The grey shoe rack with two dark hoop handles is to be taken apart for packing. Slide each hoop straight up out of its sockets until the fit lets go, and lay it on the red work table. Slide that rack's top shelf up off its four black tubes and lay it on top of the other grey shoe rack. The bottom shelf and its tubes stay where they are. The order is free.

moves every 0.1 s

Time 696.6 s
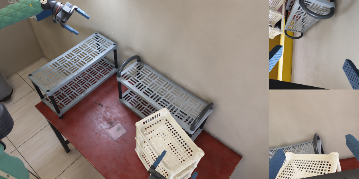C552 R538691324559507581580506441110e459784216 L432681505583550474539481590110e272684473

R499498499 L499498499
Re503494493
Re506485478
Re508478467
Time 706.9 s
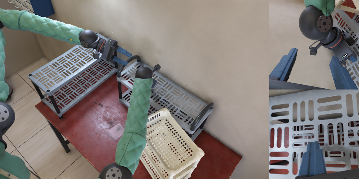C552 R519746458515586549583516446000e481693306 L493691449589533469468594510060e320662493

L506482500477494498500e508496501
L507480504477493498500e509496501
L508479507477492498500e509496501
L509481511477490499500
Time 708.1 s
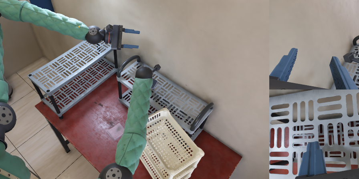C552 R519746458515586549583516446000e481693306 L505677472599512501494558419060e327644488

L503505527481483504500e516492500
L501509526482483504500e517493500
L500512525483482505500e518492500
L498514524483482506500e519491500
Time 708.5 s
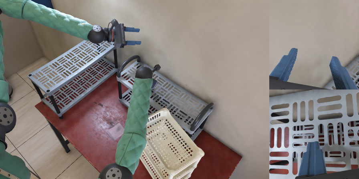C552 R519746458515586549583516446000e481693306 L506682483595522521512536407060e330639487

L496517521484482507500e519492500
L493519518485483508500e519492500
L492520515485484509500e519493500
L491520514486484509500e520493500
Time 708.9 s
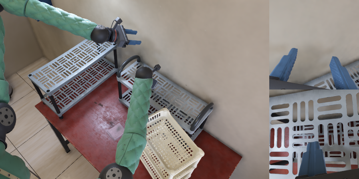C552 R519746458515586549583516446000e481693306 L504691491585539536532517407060e335634485

L490521510487485509500e520493499
L488521507488486509500e520494499
L488521503488487509500e520495500
L487520501488487509500e520496500
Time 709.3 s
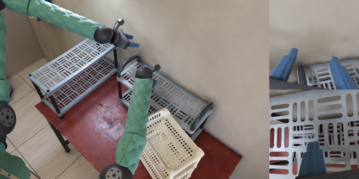C552 R519746458515586549583516446000e481693306 L500701494571556543548506413060e340630484

L487520499489488510500e519497501
L487518497490490509500
L487517496490490509500
L487515494491491509500
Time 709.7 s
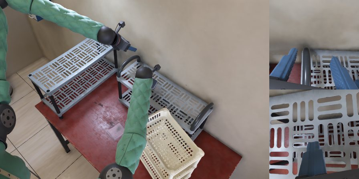C552 R519746458515586549583516446000e481693306 L495709494556571543561501421060e344627482

L488513493492492508500
L489512492492493507500
L489510492493493507500
L490508492494494506500e516500501
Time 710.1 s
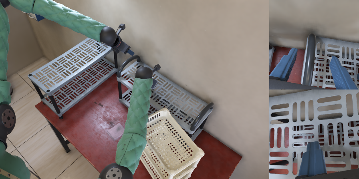C552 R519746458515586549583516446000e481693306 L491714491543580541568500427060e347625482

L491507492495495506500e514501502
L492505493495496505500e514503503
L493505494496497504500e513504503
L495503495497498503500
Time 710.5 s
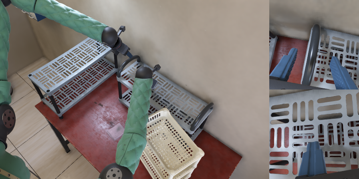C552 R519746458515586549583516446000e481692306 L488718489536585538572500431060e350623481

L496501496498499502500
L497499497499499501500
hold
hold
hold
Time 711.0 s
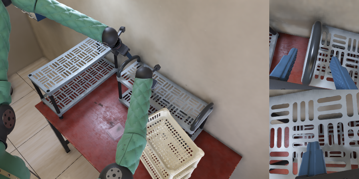C552 R519746458515586549583516446000e481693306 L487718488534587537573500432060e350623481

hold
hold
L499497498
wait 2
L499498498
hold
L499499499
R499503499 L502508502
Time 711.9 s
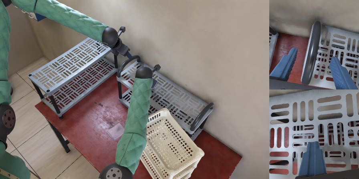C552 R519746458515586549583516446000e481693306 L488718488534587537573500432060e351623481

R499510499 L505519505
R499514499 L508528508e523521513
R499513499 L508530509e523522513
R499509498 L506527506500500500500e520521512
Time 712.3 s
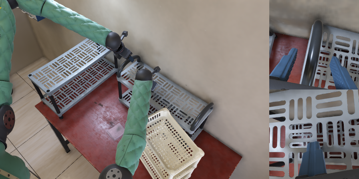C552 R519750458516585550583516447000e481695307 L491728491534587537573500432060e356628484

L503522503e516520510
R498510499 L502514501e512515507
hold
hold
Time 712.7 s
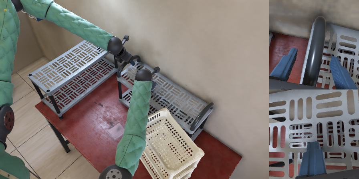C552 R519750458516585550583516447000e481695306 L492735492534587536573500432060e359632486

L499497499
L499498500500500500460
L499498500500500500460
L499498499500500500460
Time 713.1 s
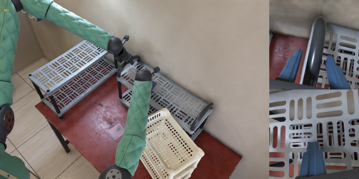C552 R519750458516585550583516447000e481695306 L492735492534587536573500432032e359632486

L499498499500500500460
L499498499500500500478
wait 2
L499496499
L499494499
L499492499
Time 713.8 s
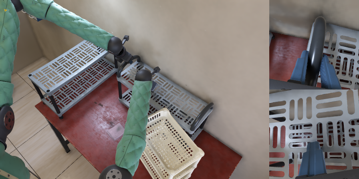C552 R519750458516585550583516447000e481695306 L492735492534587536573500432022e359632486

L499490499
L499488499
L499485499
L498482498
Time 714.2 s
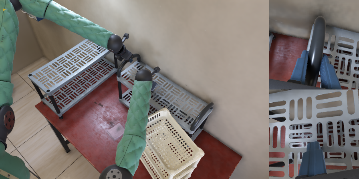C552 R519750458516585550583516447000e481695306 L492731492534587536573500432022e358631485

L499483499
L500479499
L500475499e501495497
L499481499e502496498
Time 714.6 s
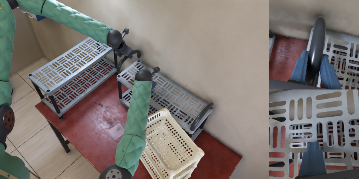C552 R519750458516585550583516447000e481695306 L492723492534587536573500432022e356628484

hold
hold
hold
hold
hold
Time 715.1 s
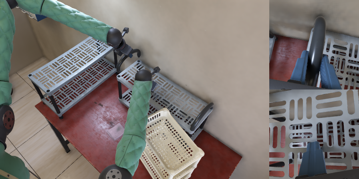C552 R519750458516585550583516447000e481695306 L492723493534587536573500432022e356627483

R499496497 L484506498501500502509
R502482494499500501540 L468516498502500504500
R510470483500500501540 L455522497503501505500e487495497
R517464470501501500540 L448524496504501506500e490491494
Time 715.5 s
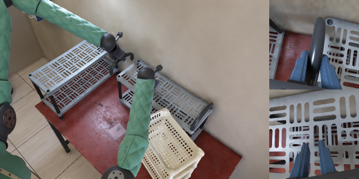C552 R522743454515585550583516446027e482692304 L479731493530587539572506431022e350625481

R524466459501502500540 L447525494504500507500e492492495
R528468456501503500522 L447527495504500507500e495495496
R531470457501503501500 L448529497504500508500e497496497
R530473458501502501500 L449532496504500508500e500498499
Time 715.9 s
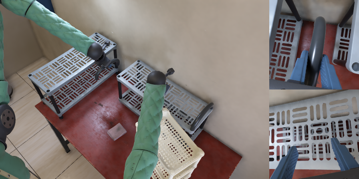C552 R534730436517585551581518443060e488686288 L458742491521587544571517432022e344619477

R531474458501502500500 L452534492504500507500e505502502
R532473459501503500500 L456534485504500507500
R535474458500503499500 L463536476505500507500
R539478458499503498500 L471537469506500507500
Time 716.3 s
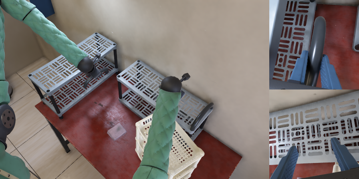C552 R548720420520584550579517441060e492682274 L441757484513586549569528433022e345619478

R543483461498504497500 L485536463507500506500
R546488465497504497500 L497534458507500505500
R547494471495504495500 L507531457506500504500e540565534
R549499474493504494500 L512527457505501503500e537575533
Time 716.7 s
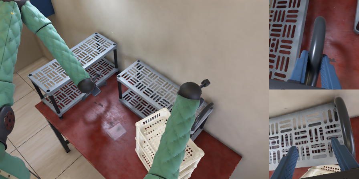C552 R568717406527585545576510436060e492679269 L441771468507582557566539436022e359638489

R536500482494503495500 L511519466504501502500e527568526
R524499487496503496500 L508512474
R513499491498502497500 L506507481502500500500
R512498491498502497500 L506506482502500500500
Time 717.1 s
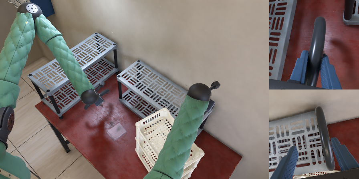C552 R577717402532586539574503433060e492677272 L444777458506580560565542437022e366659496

R513499491 L506509482502501501500e502570514
R511500494498501498500 L505509485502500501500e494574514
R506500497 L503507491
R500498499 L501505493501500500500e510520501
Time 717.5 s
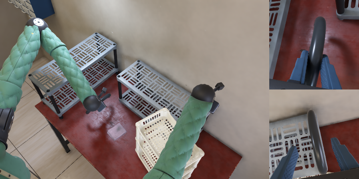C552 R582718400534587536573500432060e491677274 L447781452505578562565544438022e366683501

L501503492e522494497
L501504491501501500500e530480495
L502504491e537474491
R499499499 L502505492501500500500e536477491
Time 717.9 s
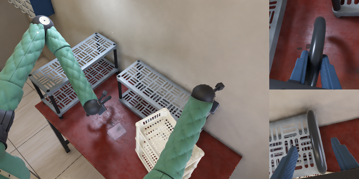C552 R582718399534587536573500432060e491677273 L448783449506577563564545438022e375679500

L502505493e535478490
L501507493501500501500
L501514493
L501522493
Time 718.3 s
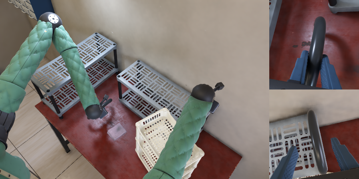C552 R582718400534587536573500432060e491677274 L449789446505577564564547439022e388672496

L504524492499500499500
L507523491498500497500
L510520488495500495500
L512518487493500493500e520502493
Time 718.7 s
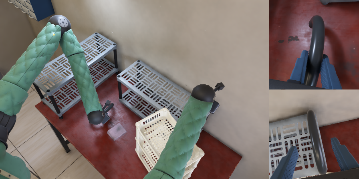C552 R582718400534587536573500432060e491677274 L453799442508579561566541438023e399674493

L512518487490500489509e512500495
L511519488488500487500e499506501
L508520490486500485500e489506506
L506518493486501485500e482509508
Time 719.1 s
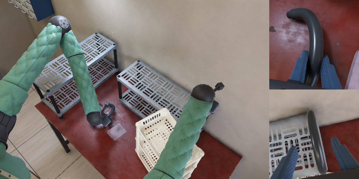C552 R582718400534587536573500432060e491677274 L457807438523585547572518433023e399675493

L504512494487501487500e472516511
L501508496490500489523
L501503497494500493500
L500500499497500497500
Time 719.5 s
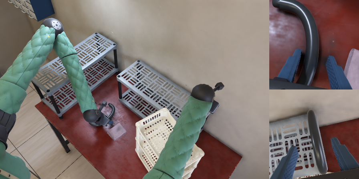C552 R582718400535587536573499432060e491677274 L459810437534587536572500431046e387682497

hold
R500499498 L499499499
hold
R498498499
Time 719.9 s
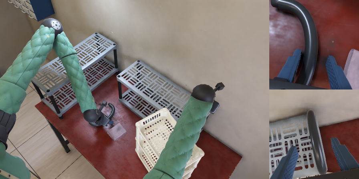C552 R582718399534587536573500432060e491677274 L459811437534587536573500431046e386682498

L498499500
hold
hold
hold
L497483498
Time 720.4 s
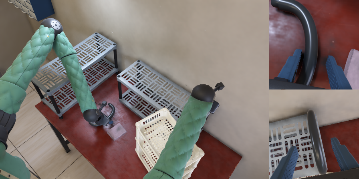C552 R582718399534587536573500432060e491677274 L459811437534587536573500431046e386682498

L496467497
L498459497501501499500e457516509
L500460499e451531509
R498498499 L504461503501502499460e452540505
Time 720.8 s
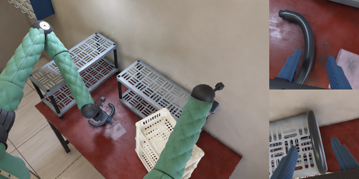C552 R582718399534587536573500432060e491677274 L458797436535587536572500430046e367690501

L512460507502503498460e456544502
R499499499 L518460511503505497460
L524457514504506496467
L529452517505507495500
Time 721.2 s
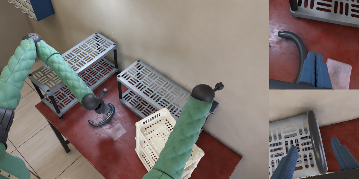C552 R582718400534587536573500432060e491678274 L466781440540584536567499426002e351709501

R499498498 L531450518505508495500
L531450518504508495500
L532450517504508495500
L534451516505508495500
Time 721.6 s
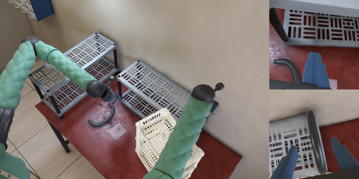C552 R582718399534587536573500432060e491677274 L479761447550579535558500419000e349713501

L537452513505509496500
L539454511504509497500
L543457506504509498500
L546461501504510499500e541428497
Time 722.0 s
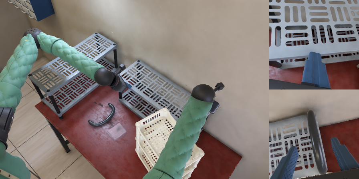C552 R582718399534587536573500432060e491677274 L495743452557575533548502412000e358697502

L548467496505510501500e547420492
L547474491504509502500e551425486
R498498499 L548480487504508504500e557427479
L550486482503508506500e565434472
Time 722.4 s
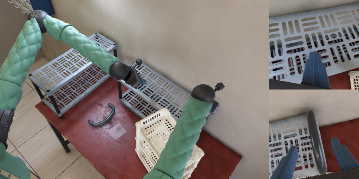C552 R582718399534587536573500432060e491677274 L516733449559575530536509407000e377667497

L552490477503508507500
L551495474503508507500
R500506501 L550498473503508507500
R503517505 L550499473503508508500
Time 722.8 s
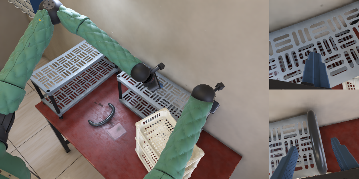C552 R583719400534587536573500432060e491678274 L538731439554580528524517404000e402645483

R506526508 L548504476503507508500
R507529508 L543514480503506507500e560497465
R505527506 L532527488502504504500
R502523504 L519537496
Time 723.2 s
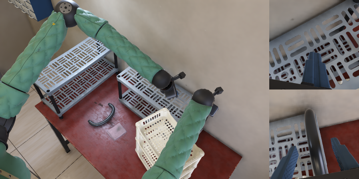C552 R586731403534587536573500432060e491684280 L556737431548584526514523404000e424641469

R500514501 L507535501
L500526501
L499518501
L498516500
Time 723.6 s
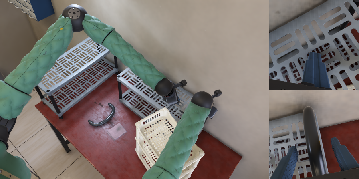C552 R586735404534587536573500432060e491686281 L558749432548584526514523404000e429645468

R499498498 L499512499
hold
L499512500
hold
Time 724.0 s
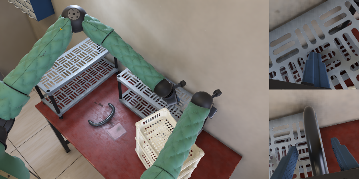C552 R586735404534587536573500432060e490687282 L558749432549583527514523404000e430645467

R500499499500500500460 L498512500
R500499499500500500460
R501499500500500500460
R501499500501500500460
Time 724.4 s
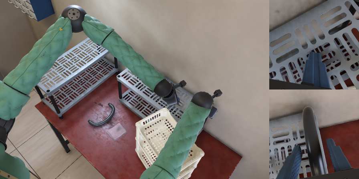C552 R587735404534587536573500432035e490688283 L558749432549583527514523404000e430645467

R500499499501500500465
R500497498
R500495498
R500493498
R500491498
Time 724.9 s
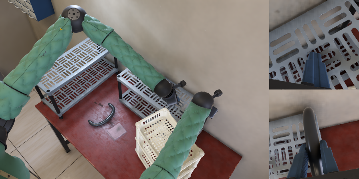C552 R587735404534586537573500432022e490688283 L558749432549583527514523404000e430645467

R500489498
R499487498 L498512500
R499481498
R499474498
